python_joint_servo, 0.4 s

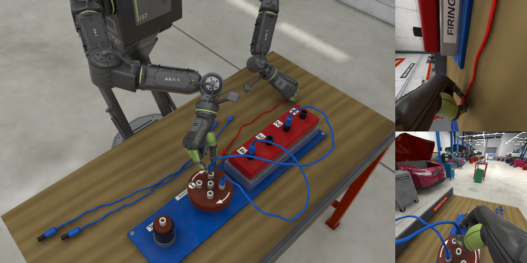R joints 87 25 -94 69 37 -94 145, 686 -262 214, 57 -7 -82, 1 -100 9, 2, tips 15 34 124, 17 58 125, 7 45 63, -10 43 56, -22 42 51. L joints 81 39 -123 91 19 -70 65, 555 334 13, 11 69 -71, -99 16 0, 4, tips 15 -34 124, 16 -60 125, 7 -45 63, -10 -43 56, -22 -42 51. Torso joints 444. Base. Camera 1078 -662 1004, -49 44 -76, 67 75 0
right.servo_j([1.521, 0.436, -1.637, 1.210, 0.641, -1.639, 2.535])
right.gripper.move(0.002)
right.move_thumb(0.015, 0.034, 0.124)
right.move_index(0.017, 0.058, 0.125)
right.move_middle(0.007, 0.045, 0.063)
right.move_ring(-0.010, 0.043, 0.056)
right.move_little(-0.022, 0.042, 0.051)
left.servo_j([1.411, 0.686, -2.154, 1.593, 0.327, -1.224, 1.138])
left.gripper.move(0.004)
left.move_thumb(0.015, -0.034, 0.124)
left.move_index(0.016, -0.060, 0.125)
left.move_middle(0.007, -0.045, 0.063)
left.move_ring(-0.010, -0.043, 0.056)
left.move_little(-0.022, -0.042, 0.051)
torso.move(0.444)
base.move(0.000, 0.000, 0.000)

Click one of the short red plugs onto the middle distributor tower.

right.servo_j([1.425, 0.416, -1.653, 1.098, 0.545, -1.509, 2.590])
right.gripper.move(0.001)
right.move_thumb(0.022, 0.064, 0.110)
right.move_index(0.021, 0.029, 0.111)
right.move_ring(-0.010, 0.042, 0.056)
right.move_little(-0.021, 0.042, 0.051)
left.servo_j([1.411, 0.687, -2.154, 1.594, 0.327, -1.225, 1.139])
left.gripper.move(0.000)
left.move_thumb(0.016, -0.042, 0.122)
left.move_index(0.017, -0.052, 0.123)
left.move_ring(-0.011, -0.042, 0.056)
left.move_little(-0.022, -0.041, 0.051)
